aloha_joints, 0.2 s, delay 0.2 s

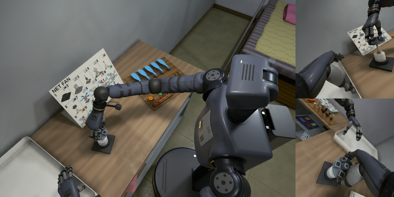R joints 57 14 -42 71 67 -80 -36, 614 -29 172, -3 0 -100, 30 95 -1, 68, tips 16 10 124, 23 100 126, 6 85 125, -10 43 56, -22 42 51. L joints 48 41 -46 64 120 -46 -56, 668 213 151, 16 -54 -82, -67 55 -50, 96, tips 15 12 123, 21 -106 124, 4 -106 125, -13 -107 122, -28 -104 102. Torso joints 723. Base. Camera 358 361 1088, 2 -57 -82, -99 -11 5
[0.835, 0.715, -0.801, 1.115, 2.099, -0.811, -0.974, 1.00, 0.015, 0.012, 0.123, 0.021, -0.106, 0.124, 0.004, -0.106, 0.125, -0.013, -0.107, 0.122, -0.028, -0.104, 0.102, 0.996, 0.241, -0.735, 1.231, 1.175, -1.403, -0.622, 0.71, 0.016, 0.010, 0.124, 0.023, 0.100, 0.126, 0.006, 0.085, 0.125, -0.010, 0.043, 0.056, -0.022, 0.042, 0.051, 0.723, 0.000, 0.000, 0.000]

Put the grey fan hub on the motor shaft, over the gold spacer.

[0.836, 0.715, -0.801, 1.114, 2.099, -0.811, -0.974, 1.00, 0.015, 0.012, 0.123, 0.021, -0.106, 0.124, 0.004, -0.106, 0.125, -0.013, -0.107, 0.122, -0.028, -0.104, 0.102, 0.975, 0.238, -0.739, 1.216, 1.167, -1.379, -0.644, 0.55, 0.016, 0.026, 0.123, 0.024, 0.094, 0.127, 0.005, 0.077, 0.124, -0.010, 0.043, 0.056, -0.022, 0.042, 0.051, 0.723, 0.000, 0.000, 0.000]
